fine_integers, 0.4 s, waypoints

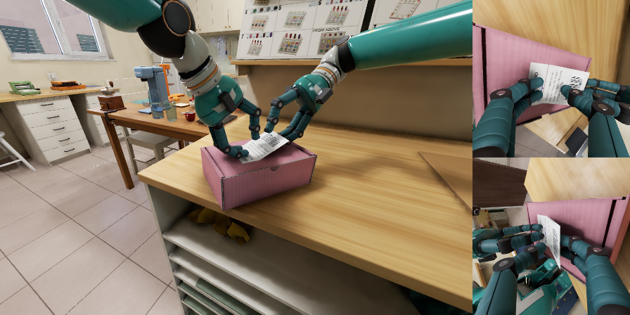R 545 -189 933, -17 74 -65, 14 -64 -76, 18, tips 0 -17 145, 12 17 147, -12 21 147. L 534 -122 919, 21 -54 -82, 29 -76 58, 27, tips 0 24 146, 12 -20 146, -12 -21 146. Base. Head -13 28. Camera 196 -20 1068, 86 -20 -47, -23 -97 0
54489,-18890,93316,-22690,-2496,1178,1817,0,-1655,14516,1152,1668,14739,-1151,2076,14726,53404,-12221,91931,24926,4607,1494,2685,0,2360,14573,1151,-1992,14616,-1151,-2078,14641,0,0,0,-2282,4877

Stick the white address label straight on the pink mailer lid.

54919,-20352,93702,-22706,-2480,1145,1552,0,-1667,14514,1151,1522,14627,-1152,1677,14644,53304,-12000,90722,25003,4625,1410,4715,0,2380,14579,1152,-4236,14915,-1152,-3829,14940,-15,-3,-3,-2270,4880
